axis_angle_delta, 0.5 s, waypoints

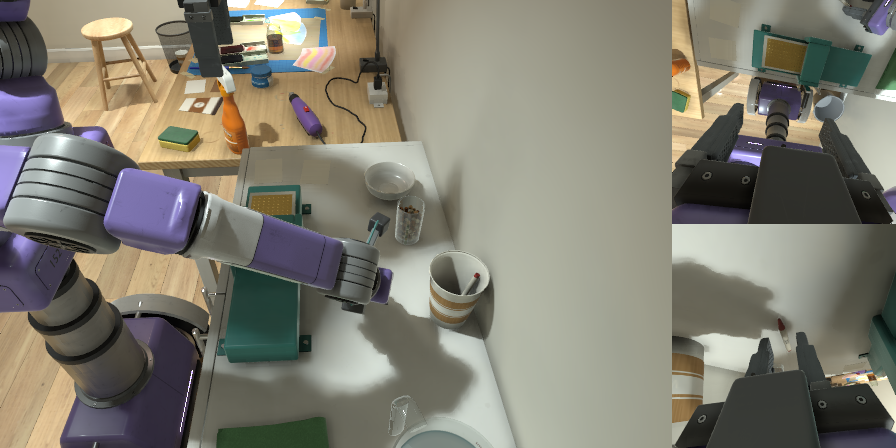R 633 -126 33, 16 52 -84, -95 30 0, 30. L 429 29 382, 0 0 -100, 0 -100 0, 94. Camera 574 -595 647, 2 71 -70, 100 -4 -2

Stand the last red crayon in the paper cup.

right position: -0.1 -0.1 -1.7; rotation: -0.40 -0.06 0.92 1.1; gripper: 0.0
left position: 0.0 0.0 0.0
